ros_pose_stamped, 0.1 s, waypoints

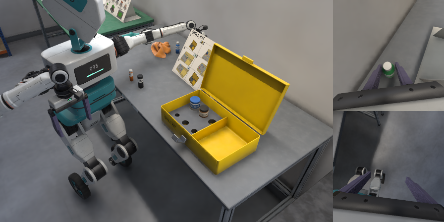R 332 -248 198, 0 0 -100, 0 -100 0, 128. L 277 842 51, 60 24 -76, 37 -93 0, 48. Base. Camera 1190 -594 994, -52 55 -65, 73 68 -1
right_pose: {position: {x: 0.3321, y: -0.2479, z: 0.1979}, orientation: {x: -1.000, y: 0.000, z: 0.000, w: 0.001}}
right_gripper: {position: 0.1280}
left_pose: {position: {x: 0.2772, y: 0.8424, z: 0.0507}, orientation: {x: -0.922, y: -0.174, z: -0.338, w: 0.066}}
left_gripper: {position: 0.0483}
base: {forward: 0.0000, left: 0.0000, turn_left: 0.000}

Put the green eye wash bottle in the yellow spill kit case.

right_pose: {position: {x: 0.3323, y: -0.2481, z: 0.1980}, orientation: {x: -1.000, y: 0.000, z: 0.000, w: 0.001}}
left_pose: {position: {x: 0.2774, y: 0.8428, z: 0.0506}, orientation: {x: -0.923, y: -0.176, z: -0.337, w: 0.060}}
left_gripper: {position: 0.0403}
